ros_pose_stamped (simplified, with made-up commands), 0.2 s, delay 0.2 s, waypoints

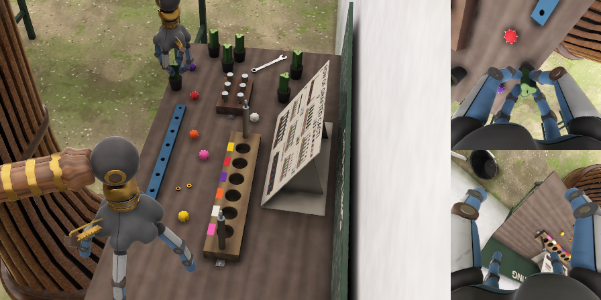R 557 -594 380, 0 0 -100, 0 100 0, 195, tips 0 -110 179, 109 0 179, 0 109 179, -109 0 179. L 373 409 94, 0 0 -100, -20 -98 0, 28, tips 0 23 179, 24 0 179, 0 -24 179, -24 0 179. Base. Camera 858 -1196 1328, -13 69 -71, 99 17 -2
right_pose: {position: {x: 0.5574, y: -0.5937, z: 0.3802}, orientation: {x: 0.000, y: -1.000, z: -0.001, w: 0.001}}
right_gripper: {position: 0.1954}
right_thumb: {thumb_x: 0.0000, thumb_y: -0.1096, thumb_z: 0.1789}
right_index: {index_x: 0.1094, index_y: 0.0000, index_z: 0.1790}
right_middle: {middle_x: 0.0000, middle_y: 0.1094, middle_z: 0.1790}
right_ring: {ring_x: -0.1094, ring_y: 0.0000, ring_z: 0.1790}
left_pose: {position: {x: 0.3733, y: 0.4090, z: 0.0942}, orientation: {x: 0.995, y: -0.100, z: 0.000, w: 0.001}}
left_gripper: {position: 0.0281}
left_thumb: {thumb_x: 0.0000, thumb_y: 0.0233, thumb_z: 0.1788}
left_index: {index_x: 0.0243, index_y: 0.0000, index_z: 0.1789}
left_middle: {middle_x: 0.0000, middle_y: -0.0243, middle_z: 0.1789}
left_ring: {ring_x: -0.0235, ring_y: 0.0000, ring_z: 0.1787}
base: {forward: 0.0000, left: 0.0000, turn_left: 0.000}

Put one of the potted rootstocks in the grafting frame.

right_pose: {position: {x: 0.5571, y: -0.5939, z: 0.3803}, orientation: {x: 0.000, y: -1.000, z: 0.000, w: 0.000}}
left_pose: {position: {x: 0.3845, y: 0.3844, z: 0.1174}, orientation: {x: 0.995, y: -0.098, z: 0.001, w: -0.001}}
left_gripper: {position: 0.0129}
left_thumb: {thumb_x: 0.0000, thumb_y: 0.0192, thumb_z: 0.1768}
left_index: {index_x: 0.0184, index_y: 0.0000, index_z: 0.1760}
left_middle: {middle_x: 0.0001, middle_y: -0.0182, middle_z: 0.1760}
left_ring: {ring_x: -0.0182, ring_y: 0.0000, ring_z: 0.1761}
base: {forward: -0.0004, left: 0.0000, turn_left: 0.000}
